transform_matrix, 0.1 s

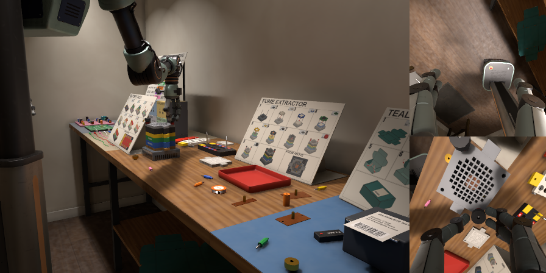R 569 -285 179, 0 0 -100, 97 -26 0, 27, tips 0 -23 145, 12 21 146, -12 21 146. L 367 309 222, 0 0 -100, 0 -100 0, 126, tips 0 75 145, 12 -74 147, -12 -74 147. Base. Camera -797 -615 350, 97 13 -18, 14 -99 0
right matrix: 0.255 0.967 -0.004 0.569 0.967 -0.255 -0.003 -0.285 -0.004 -0.003 -1.000 0.179; gripper: 0.027; thumb: 0.000 -0.023 0.145; index: 0.012 0.021 0.146; middle: -0.012 0.021 0.146
left matrix: 1.000 0.000 -0.002 0.367 0.000 -1.000 -0.001 0.309 -0.002 0.001 -1.000 0.222; gripper: 0.126; thumb: 0.000 0.075 0.145; index: 0.012 -0.074 0.147; middle: -0.012 -0.074 0.147
base: 0.000 0.000 0.000

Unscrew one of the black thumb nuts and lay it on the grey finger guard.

right matrix: 0.703 0.711 0.003 0.569 0.711 -0.703 -0.002 -0.284 0.000 0.004 -1.000 0.179; thumb: 0.000 -0.022 0.146
left matrix: 1.000 0.000 -0.001 0.367 0.000 -1.000 -0.001 0.309 -0.001 0.001 -1.000 0.222
